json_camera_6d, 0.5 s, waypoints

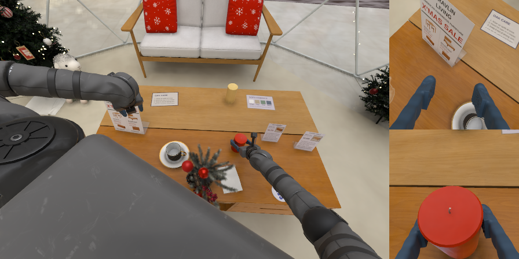R 267 73 962, -13 -27 96, 99 -14 9, 70. L -276 -86 710, -24 12 96, 90 -35 27, 56. Camera 1414, 0 -56 -83
{"right": {"position": [0.267, 0.073, 0.962], "rotation": [-0.105, -0.954, -0.282, 0.986, -0.136, 0.092], "gripper": 0.070}, "left": {"position": [-0.276, -0.086, 0.710], "rotation": [-0.373, -0.928, 0.023, 0.895, -0.353, 0.271], "gripper": 0.056}}

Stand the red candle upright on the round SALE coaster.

{"right": {"position": [0.282, 0.072, 0.921], "rotation": [-0.090, -0.955, -0.282, 0.990, -0.116, 0.079], "gripper": 0.058}, "left": {"position": [-0.276, -0.086, 0.710], "rotation": [-0.373, -0.928, 0.023, 0.896, -0.353, 0.271], "gripper": 0.056}}
